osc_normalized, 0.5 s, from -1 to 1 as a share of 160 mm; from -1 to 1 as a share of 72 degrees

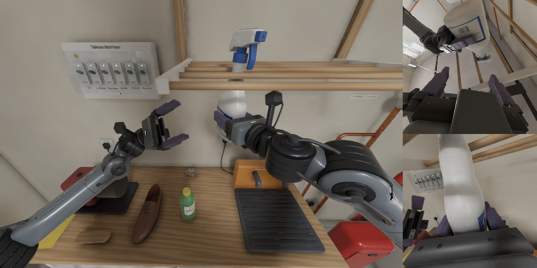R 639 1 578, 85 53 -1, 53 -85 -1, 60. L 577 135 580, -2 -84 54, 69 38 62, 94. Base. Head 10 32. Camera 248 15 749, 84 14 -53, 17 -99 0

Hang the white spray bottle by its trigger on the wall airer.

[-0.022, -0.035, 0.002, -0.001, -0.004, -0.202, -0.07, 0.000, 0.000, 0.000, 0.000, 0.000, 0.000, -1.00, 0.000, 0.000, 0.000, 0.000, 0.000]
